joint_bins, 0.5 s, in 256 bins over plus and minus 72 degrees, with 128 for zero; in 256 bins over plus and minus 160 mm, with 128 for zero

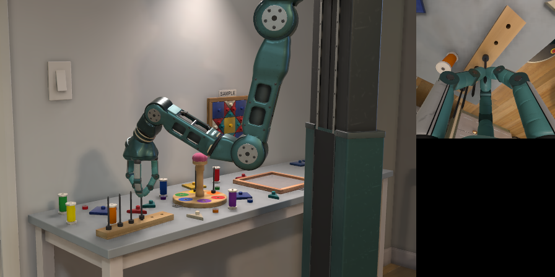R joints 28 4 115 -16 -83 -158, 392 -201 100, 0 0 -100, -60 80 0, 0, tips 0 -8 152, 6 4 152, -8 5 152. Torso joints 696. Base. Camera 650 1326 481, -28 -95 -15, -96 28 1

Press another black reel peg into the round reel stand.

131 131 139 129 115 123 0 128 128 128 128 128 128 128 128 128 128 128 128 128
